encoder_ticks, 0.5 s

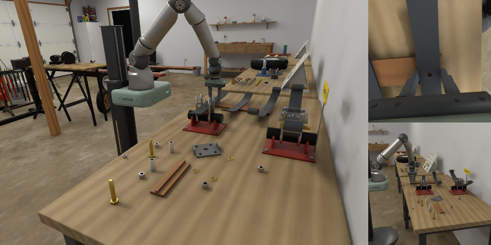R joints 7 41 39 122 -48 34 -15, 426 181 843, 0 0 -100, -99 14 0, 45. Torso joints 534. Base. Camera 825 -1080 1216, -40 84 -37, 91 42 -3
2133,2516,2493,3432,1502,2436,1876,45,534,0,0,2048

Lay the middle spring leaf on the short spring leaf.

2379,2381,2677,3432,1659,2573,1647,35,534,0,0,2048
